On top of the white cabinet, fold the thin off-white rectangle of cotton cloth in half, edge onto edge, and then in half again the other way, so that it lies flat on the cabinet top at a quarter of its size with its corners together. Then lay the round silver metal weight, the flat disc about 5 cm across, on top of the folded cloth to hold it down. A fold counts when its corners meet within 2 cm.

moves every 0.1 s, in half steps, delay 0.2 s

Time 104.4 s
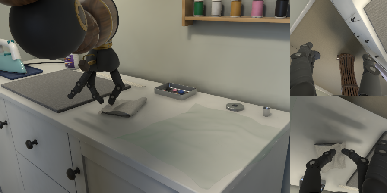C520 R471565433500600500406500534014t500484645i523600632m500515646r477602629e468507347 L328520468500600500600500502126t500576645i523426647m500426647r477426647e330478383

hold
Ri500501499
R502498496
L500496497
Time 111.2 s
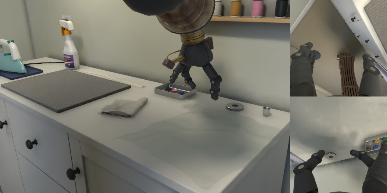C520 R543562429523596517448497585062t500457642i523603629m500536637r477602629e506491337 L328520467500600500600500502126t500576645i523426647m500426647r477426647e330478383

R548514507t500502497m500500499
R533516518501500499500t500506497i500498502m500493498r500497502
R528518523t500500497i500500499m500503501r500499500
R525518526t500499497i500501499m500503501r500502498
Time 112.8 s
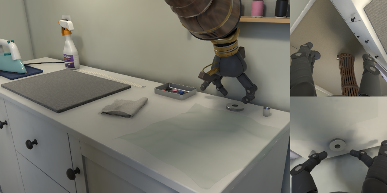C520 R562570434527594520448497585056t500462635i523603629m500536636r477598633e504485354 L328521468500600500600500502126t500576645i523426647m500426647r477426647e330478383

R499516499r500504496 L504498499
R500514500
R500512500r500506494 L503502503
R500512497
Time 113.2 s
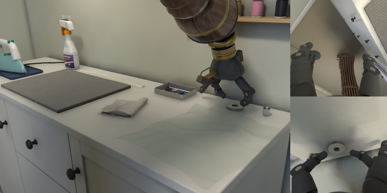C520 R561572434528594521448496585056t500462635i523603629m500536636r477598633e502485356 L328520467500600500600500502126t500576645i523426647m500426647r477426647e330478383

hold
R497498500r500504496 L497498497
R499498501
hold
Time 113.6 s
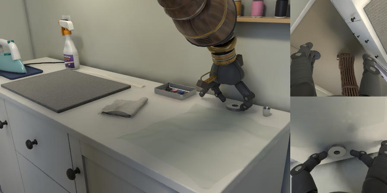C520 R562574434528594521448496586056t500462635i523603629m500536636r477599632e501484357 L328520468500600500600500502126t500576645i523426647m500426647r477426647e330478383

R501502501
hold
Rr500504496 L501498499
hold
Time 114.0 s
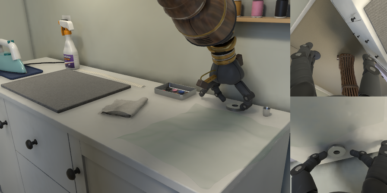C520 R562575434528594521448496586056t500462635i523603629m500536636r477598633e501484358 L328520468500600500600500502126t500576645i523426647m500426647r477426647e330478383

hold
R500500500
Rr500504496
hold
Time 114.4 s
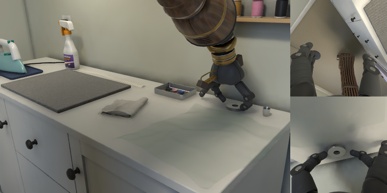C520 R562575434528594521448497586056t500462635i523603629m500536636r477598633e501484358 L328520468500600500600500502126t500576645i523426647m500426647r477426647e330478383

R500500500
hold
R501502499r500506494
R503504500
Rr500504496
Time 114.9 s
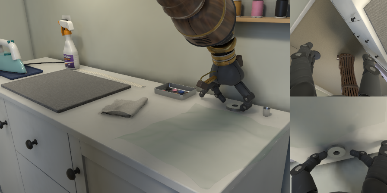C520 R562575434528594521448497586056t500462635i523603629m500536636r477598633e501483359 L328520468500600500600500502126t500576645i523426647m500426647r477426647e330478383

Rr500504496
hold
Rr500504496
hold
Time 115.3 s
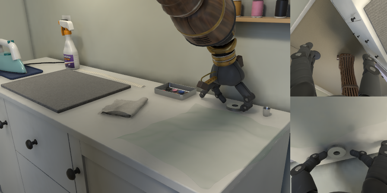C520 R562575435528594521448497586056t500462635i523603629m500536636r477598633e501482360 L328520468500600500600500502126t500576645i523426647m500426647r477426647e330478383

hold
R500502500t500499501
R500504500r500504496
hold
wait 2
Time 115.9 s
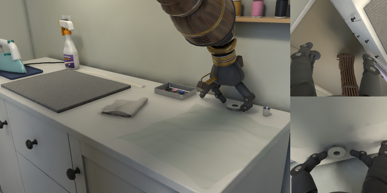C520 R562575435528594520448497586056t500462635i523603629m500536636r477598633e501482361 L328520468500600500600500502126t500576645i523426647m500426647r477426647e330478383

Rt500505495m500495494
Rt500505494
hold
R500498500500500500500t500499501m500496498
Rt500496504m500495500
Rm500495500r500505496
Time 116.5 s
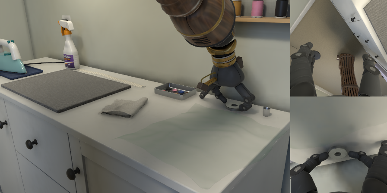C520 R562576435528594520448497586046t500467629i523603629m500531631r477598633e500482361 L328520468500600500600500502126t500576645i523426647m500426647r477426647e330478383

Rt500498503m500495500
Rm500495500
Rm500495500
Rm500495500
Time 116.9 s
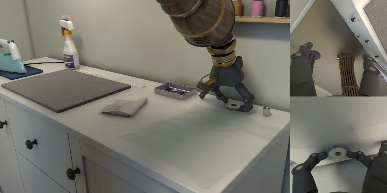C520 R562576434528594520448497586046t500463633i523603629m500526631r477600632e500482361 L328520468500600500600500502126t500576645i523426647m500426647r477426647e330478383

R500500500t500503498m500499499
Rt500506496i500498502m500496498r500499500
R500502500t500507496i500494505m500496498r500497502
R501502501m500494498r500496504
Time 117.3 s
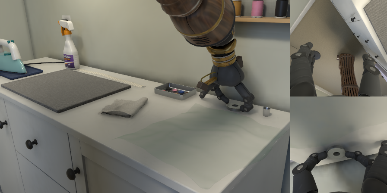C520 R562576434528594520448497586042t500463633i523603629m500523631r477602630e500482361 L328520468500600500600500502126t500576645i523426647m500426647r477426647e330478383

R500504500t500504498i500494505r500497502
Ri500494505
Ri500494504r500499501
Ri500497503r500496503
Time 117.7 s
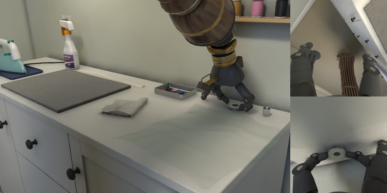C520 R562576435528594520448497586040t500465631i523597634m500523630r477595635e500481363 L328520468500600500600500502126t500576645i523426647m500426647r477426647e330478383

hold
Ri500496503m500494497r500498501
Ri500496503r500499500
Ri500497502r500499501
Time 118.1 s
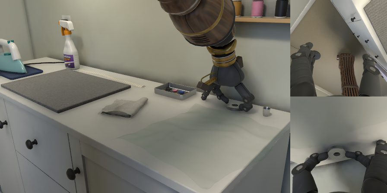C520 R562576435528594521448496585040t500465631i523596635m500523630r477592638e500481363 L328520468500600500600500502126t500576645i523426647m500426647r477426647e330478383

Rt500504499r500497502
R501496499500500500500
R501486499i500496503m500493497r500500499
R503478497499500499500t500504498i500495503m500496499r500499500
R500474497t500504498i500495503m500497500r500498501
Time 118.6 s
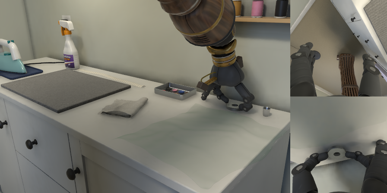C520 R562575435527594521448496586035t500467630i523594636m500520628r477589639e501482360 L328520468500600500600500502126t500576645i523426647m500426647r477426647e330478383

R496474496t500503499i500501499m500502503r500502499
R496484496t500507500i500512491m500498503r500514490
R497494497t500507500m500497502
Rt500507500r500510492
